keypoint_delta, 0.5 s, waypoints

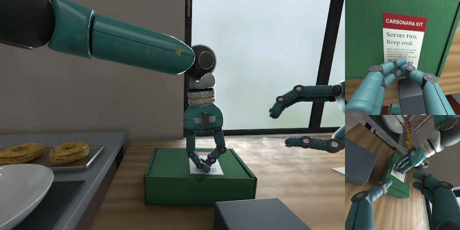R 216 78 290, -84 43 33, -13 -75 65, 45, tips 0 -32 146, 12 31 147, -12 30 147. L 81 190 350, 11 99 0, 99 -11 -4, 0, tips 0 1 143, 12 -1 144, -12 0 145. Base. Head 19 11. Camera 277, 0 20 98, 100 0 0

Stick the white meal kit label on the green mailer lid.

R500501500t500500500i500500500m500500500 L467431502539496496459504499t500528503i500471503m500470502 B500500500
